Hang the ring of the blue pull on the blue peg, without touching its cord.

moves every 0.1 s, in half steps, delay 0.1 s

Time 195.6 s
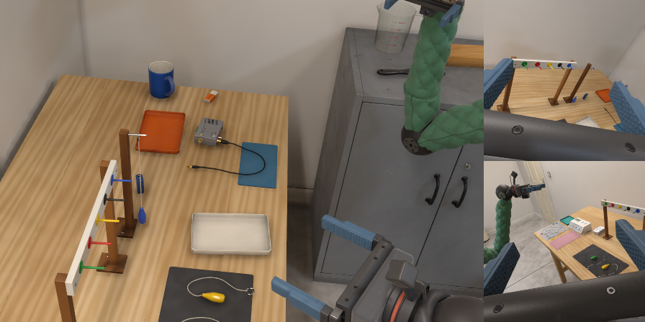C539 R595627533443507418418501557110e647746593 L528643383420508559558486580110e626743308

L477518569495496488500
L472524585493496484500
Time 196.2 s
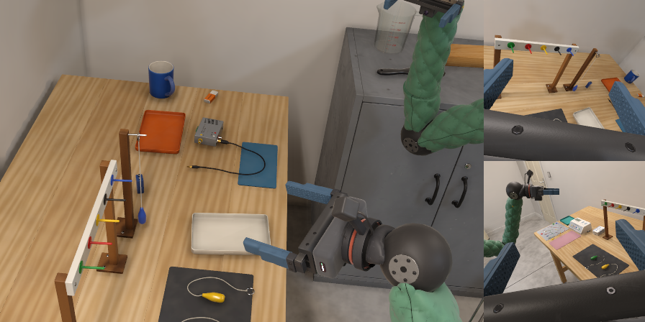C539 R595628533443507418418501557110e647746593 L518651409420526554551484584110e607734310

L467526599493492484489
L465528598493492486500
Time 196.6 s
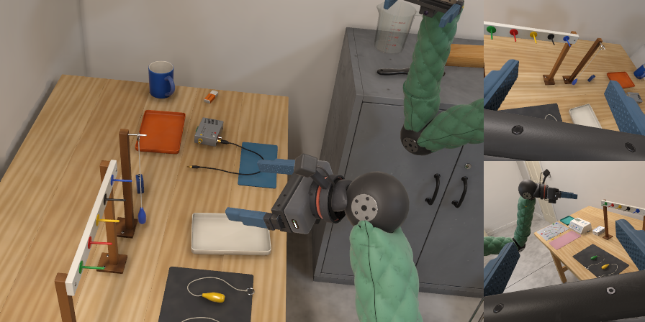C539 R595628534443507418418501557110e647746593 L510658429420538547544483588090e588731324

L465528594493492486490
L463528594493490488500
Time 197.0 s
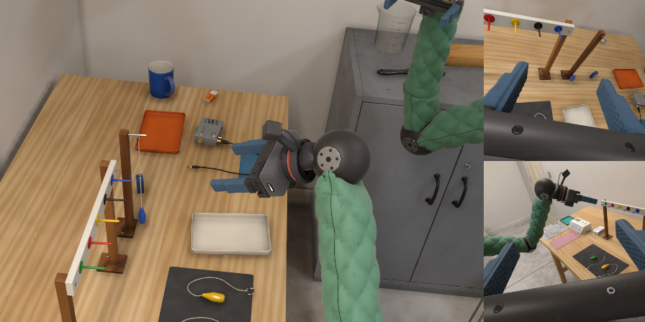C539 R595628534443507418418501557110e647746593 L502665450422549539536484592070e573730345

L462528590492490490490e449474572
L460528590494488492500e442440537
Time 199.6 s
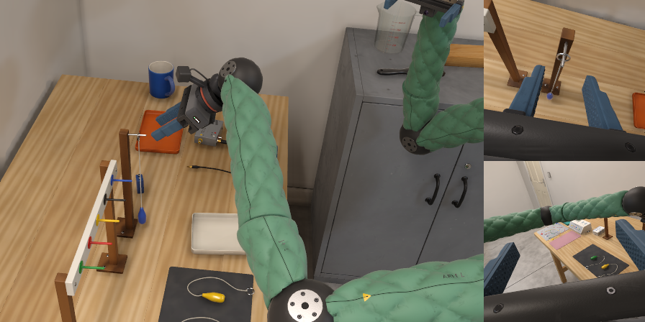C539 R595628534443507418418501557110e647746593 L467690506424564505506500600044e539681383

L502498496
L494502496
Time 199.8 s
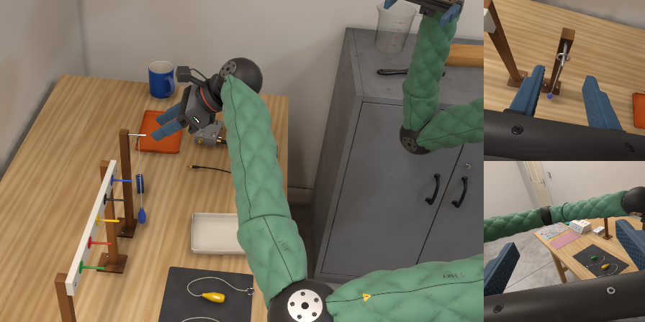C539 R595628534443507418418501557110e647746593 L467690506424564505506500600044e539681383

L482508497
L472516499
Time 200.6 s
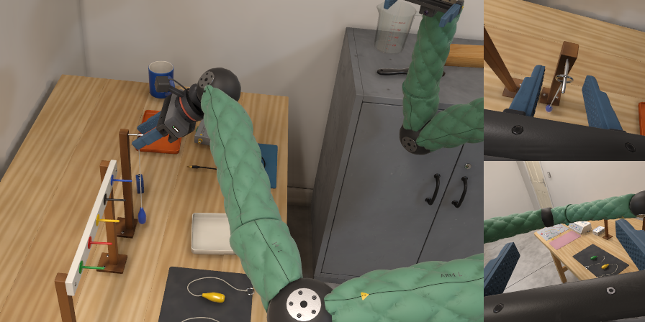C539 R595628534443507418418501557110e647746593 L457697506424564505506500600044e539682385

hold
L502496498500500500468
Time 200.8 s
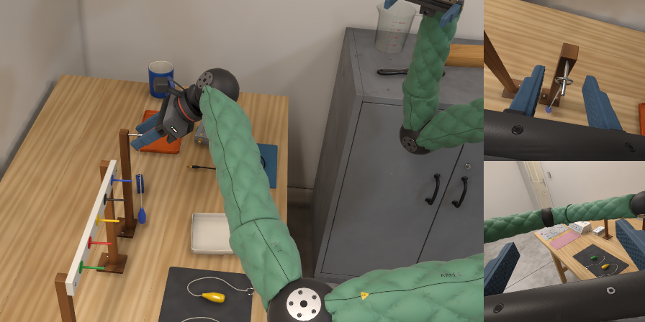C539 R595628534443507418418501557110e647745593 L456697506424564505506500600044e539682385

hold
hold
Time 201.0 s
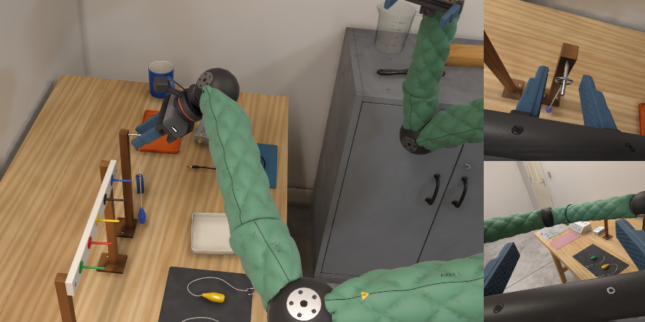C539 R595628534443507418418501557110e647746593 L456697506424564505507500600026e539682385

hold
hold
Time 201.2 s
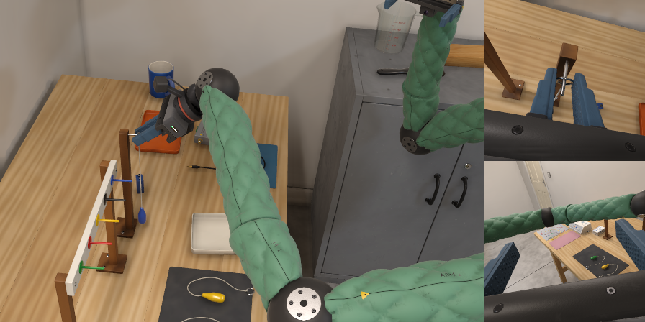C539 R595628534443507418418501557110e647746593 L456697506424564505507500600019e539682385

hold
hold
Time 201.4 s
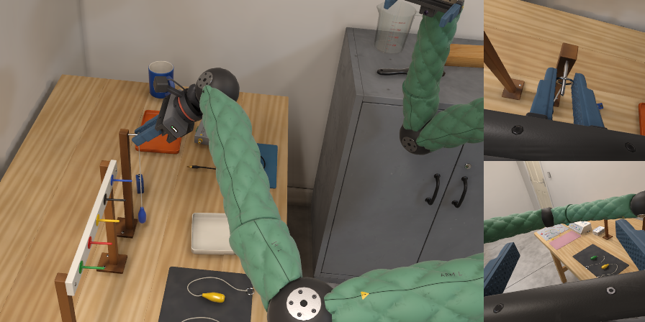C539 R595628534443507418418501557110e647746593 L456697506424564505507500600019e539682385

hold
hold
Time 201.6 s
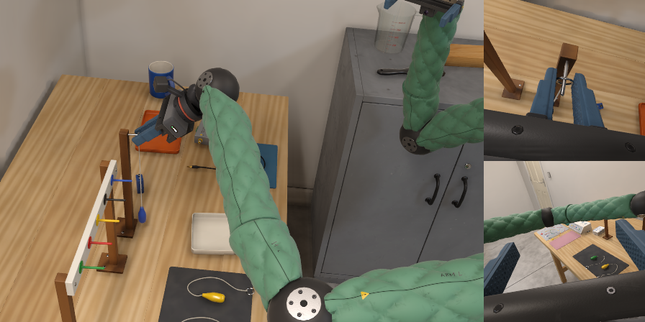C539 R595628534443507418418501557110e647746593 L456697506424564505506500600019e539682385

L502494496
L504492496
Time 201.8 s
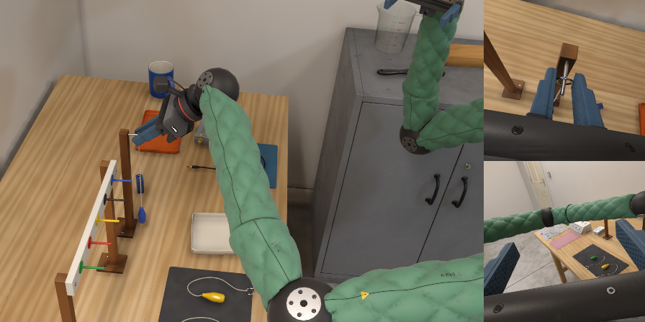C539 R595628534443507418418501557110e647746593 L456697506424564505506500600019e539682385

L510490496
L518490497
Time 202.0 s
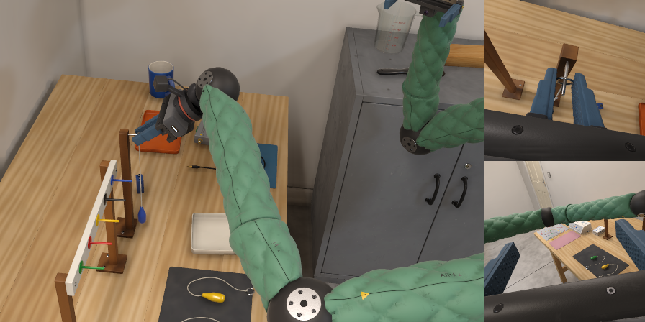C539 R595628534443507418418501557110e647746593 L457696506424564505506500600019e539682385

L522490497
L524494497
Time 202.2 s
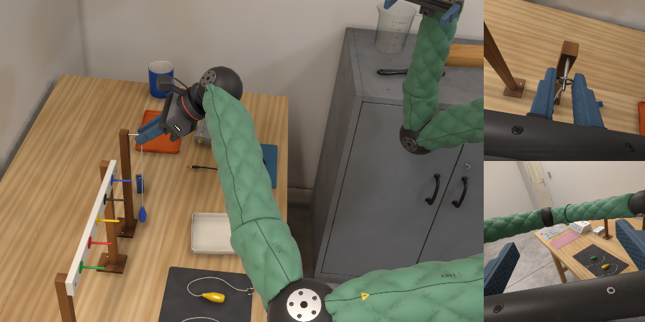C539 R595628534443507418418501557110e647746593 L459695506424564505506500600019e539682385

L522496497
L522496495
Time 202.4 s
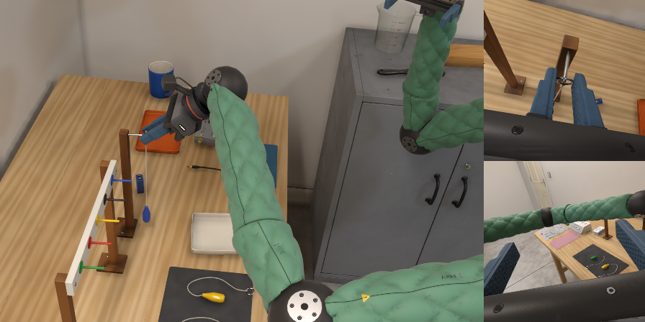C539 R596628534443507418418501557110e647746593 L461695506424564505506500600019e539682384

L523494489
L523494481
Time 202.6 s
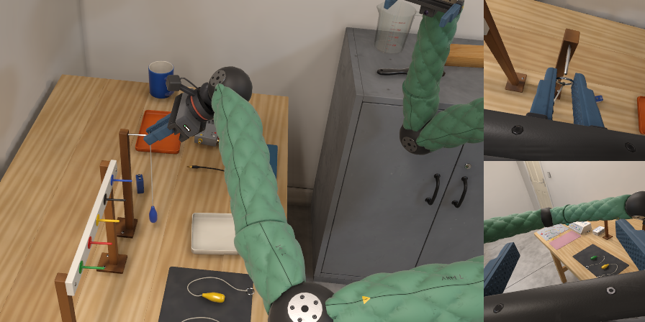C539 R595628534443507418418501557110e647746593 L463695505424564505506500600019e539683383

L522494469
L516496457500500498500
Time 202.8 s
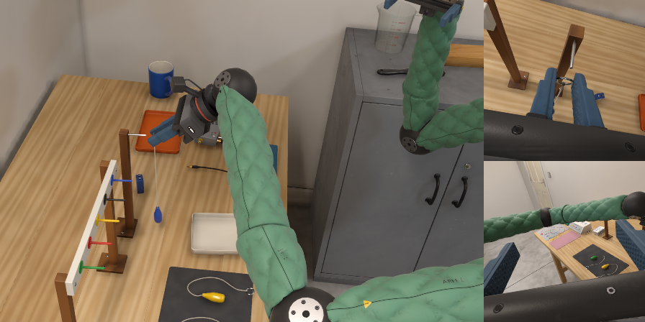C539 R595628534443507418418501557110e647746593 L465695503424564505507500600019e539683381

L511496446
L503498438
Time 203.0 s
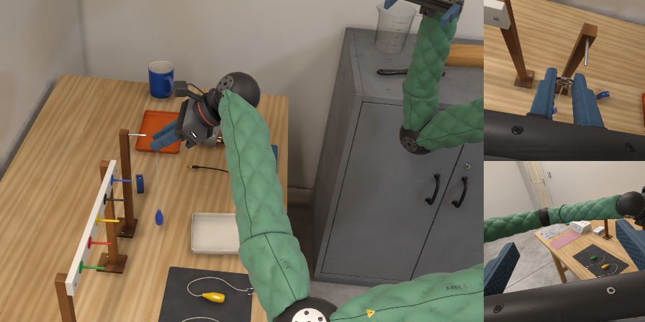C539 R595628534443507418418501557110e647746593 L467695497424565505507500600019e540684374

L501498432500500498500
L499498428e513500443
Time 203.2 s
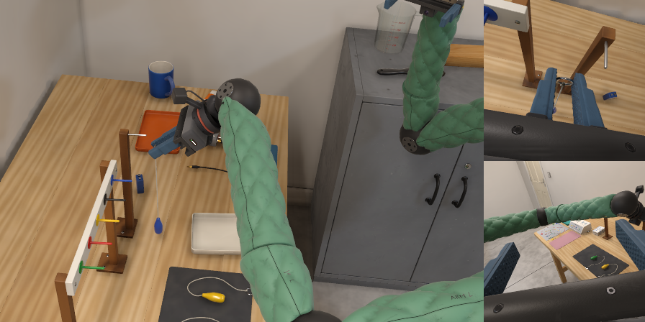C539 R595628534443507418418501557110e647746593 L466695492424565505507500600019e541684371

L498496426500500498500e515498443
L495496428e517502445
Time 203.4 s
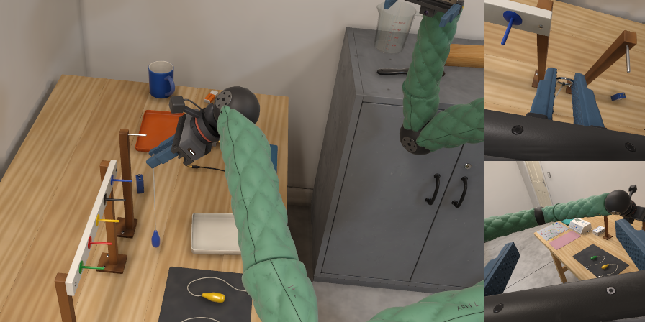C539 R595628534443507418418501557110e647746593 L466695484425565505507500600019e542684365

L493498436e514500455
L489498445500500498500
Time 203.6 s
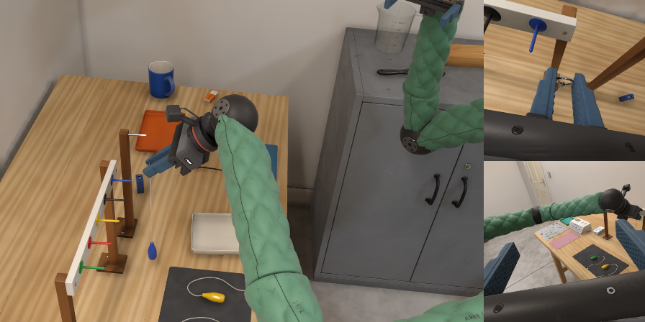C539 R596628534443507418418501557110e647746593 L465695477425566505507500600019e544683358

L486498457
L486498467
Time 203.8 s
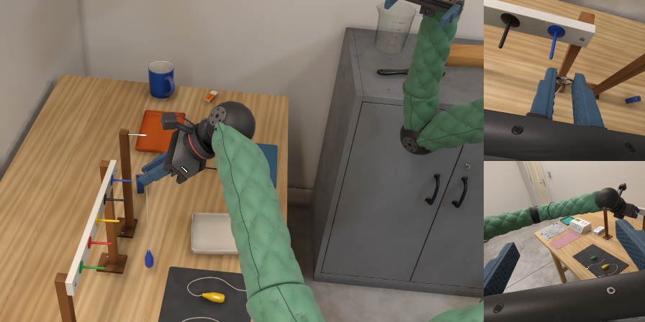C539 R595628534443507418418501557110e647746593 L464695472426567505507500600019e545683353

L489498479
L492496490
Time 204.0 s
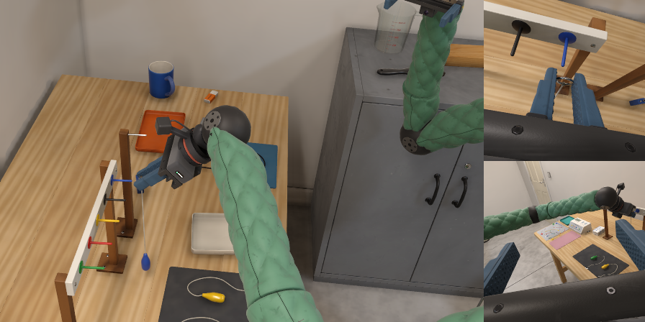C539 R595628534443507418418501557110e647746593 L462695469426567505507500600019e547682350

hold
hold
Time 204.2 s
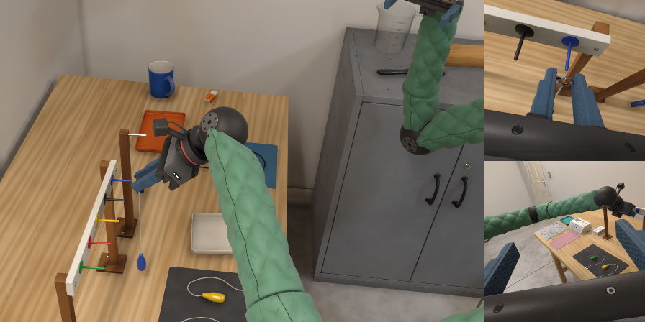C539 R595628534443507418418501557110e647746593 L461695468426567505507500600019e547682350

L502496498
hold
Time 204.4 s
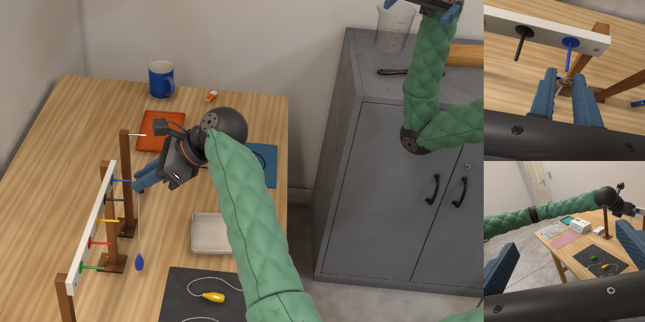C539 R595628534443507418418501557110e647746593 L461695468426567505507500600019e547682350

hold
hold
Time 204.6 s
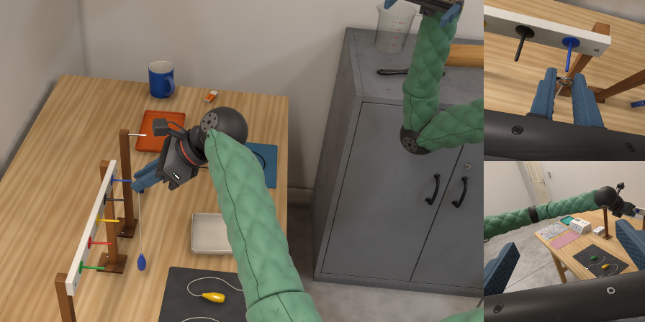C539 R595628534443507418418501557110e647746593 L461695468426567505507500600019e547682350

hold
hold
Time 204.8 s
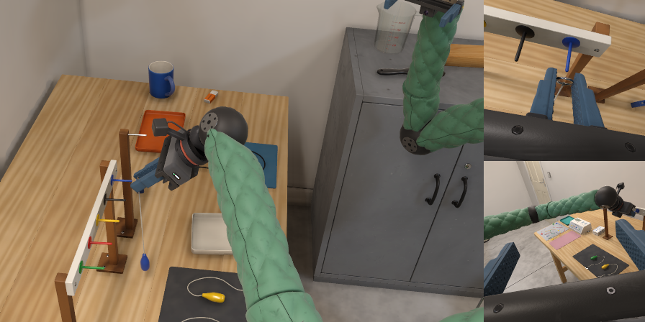C539 R595628534443507418418501557110e647746593 L461695468426567505507500600019e547682350

L496498498
L490498500
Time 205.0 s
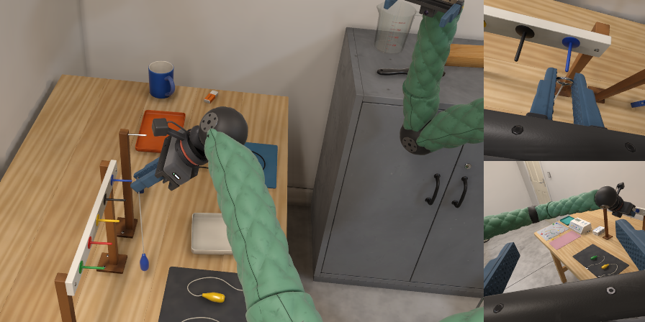C539 R595628534443507418418501557110e647746593 L461695468426567505507500600019e547682350

L488498499
L486498499
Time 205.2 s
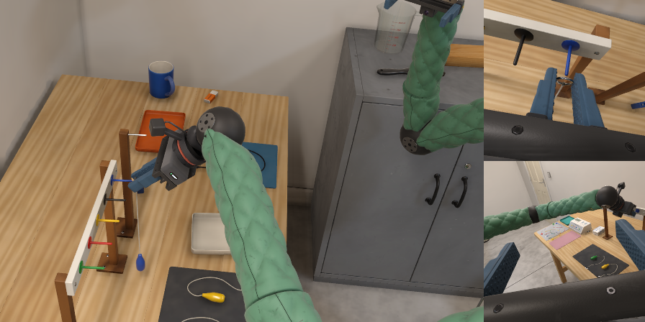C539 R595628534443507418418501557110e647746593 L460695468426567505507500600019e546682350

L484498499
L484498501
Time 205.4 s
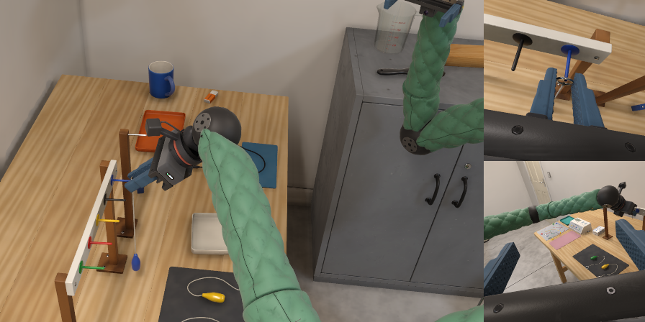C539 R595628534443507418418501557110e647746593 L458695468426567505507500600019e546682351

L484500499
L484502499
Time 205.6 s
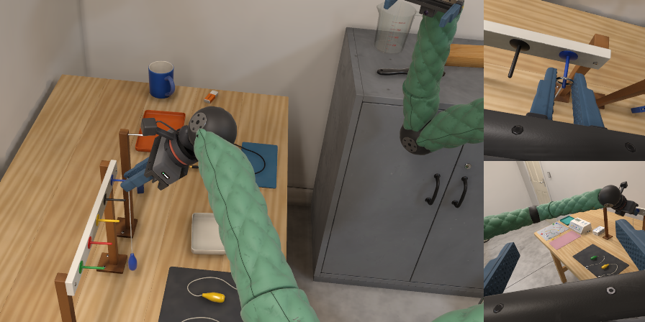C539 R595628534443507418418501557110e647746593 L456696469426567505507500600019e546682352

L490504500
L496504498
